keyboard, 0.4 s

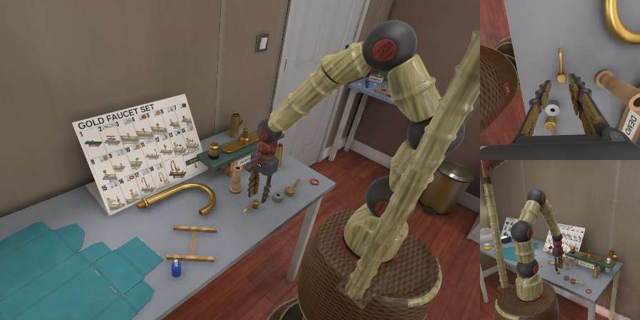R 142 751 856, 0 100 0, -73 0 69, 41. Base. Camera 818, 5 57 82, 100 -9 0

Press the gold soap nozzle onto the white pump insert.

> d2 f1 w1
